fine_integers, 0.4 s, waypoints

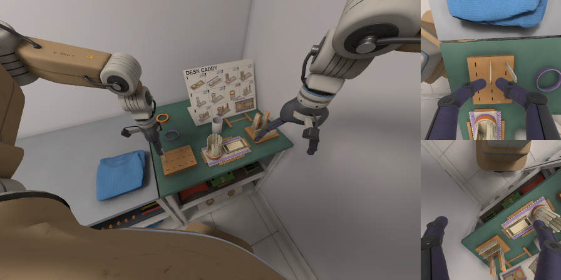R 398 -93 267, 0 0 -100, 0 100 0, 126, tips 0 -74 146, 0 74 147. L 344 327 128, 1 0 -100, 75 66 0, 13, tips 0 15 146, 0 -15 146. Base. Head 19 50. Camera 92 28 587, 61 20 -77, 32 -95 0
39807,-9253,26739,4,-31397,49,12610,0,-7441,14611,0,7366,14673,34429,32701,12832,12982,28540,1,1310,0,1519,14606,0,-1451,14647,0,0,0,3265,8723

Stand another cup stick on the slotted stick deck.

39878,-9332,26699,-1,-31393,49,12610,0,-7436,14613,0,7360,14675,34288,32905,11486,12925,28590,29,1330,0,1511,14607,0,-1448,14641,-13,13,3,3277,8725
